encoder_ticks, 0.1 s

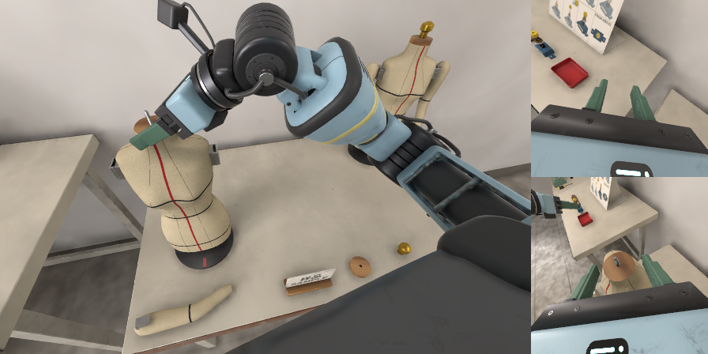R joints 97 25 -50 114 -114 70 17, 523 26 405, 41 74 -53, 87 -49 0, 76. L joints 89 72 -48 127 -142 88 67, 546 416 361, 76 33 -56, 39 -92 -2, 42. Torso joints 399. Base. Head -22 48. Camera 190 -29 602, 62 -25 -74, -37 -93 0
3153,2331,1481,3341,754,2846,2239,76,3058,2864,1500,3494,432,3051,2809,42,399,0,0,2048,1800,2594

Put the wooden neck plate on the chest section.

3180,2343,1506,3351,790,2873,2247,73,3058,2865,1500,3494,432,3052,2809,42,399,0,0,2048,1802,2595
